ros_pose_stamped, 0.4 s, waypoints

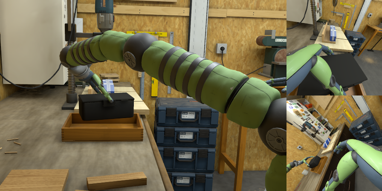R 647 -31 216, -15 96 -24, 99 15 -4, 118, tips 15 -28 141, 23 110 144, 6 110 144. L 744 617 153, 10 -61 -78, -97 -22 5, 118, tips 15 26 142, 22 -115 143, 6 -116 142. Camera -519 593 413, 98 -10 -19, -9 -100 3
right_pose: {position: {x: 0.6469, y: -0.0312, z: 0.2155}, orientation: {x: -0.522, y: -0.588, z: -0.392, w: 0.478}}
right_gripper: {position: 0.1181}
right_thumb: {thumb_x: 0.0151, thumb_y: -0.0277, thumb_z: 0.1408}
right_index: {index_x: 0.0232, index_y: 0.1102, index_z: 0.1438}
right_middle: {middle_x: 0.0062, middle_y: 0.1104, middle_z: 0.1438}
left_pose: {position: {x: 0.7443, y: 0.6174, z: 0.1530}, orientation: {x: 0.743, y: -0.583, z: 0.243, w: 0.221}}
left_gripper: {position: 0.1181}
left_thumb: {thumb_x: 0.0151, thumb_y: 0.0255, thumb_z: 0.1416}
left_index: {index_x: 0.0224, index_y: -0.1145, index_z: 0.1426}
left_middle: {middle_x: 0.0057, middle_y: -0.1156, middle_z: 0.1424}

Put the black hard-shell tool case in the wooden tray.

right_pose: {position: {x: 0.6469, y: -0.0311, z: 0.2155}, orientation: {x: -0.522, y: -0.588, z: -0.392, w: 0.478}}
left_pose: {position: {x: 0.7446, y: 0.6177, z: 0.1386}, orientation: {x: 0.746, y: -0.581, z: 0.243, w: 0.217}}
left_gripper: {position: 0.1106}
left_thumb: {thumb_x: 0.0164, thumb_y: 0.0031, thumb_z: 0.1466}
left_index: {index_x: 0.0212, index_y: -0.0878, index_z: 0.1465}
left_middle: {middle_x: 0.0060, middle_y: -0.0996, middle_z: 0.1428}
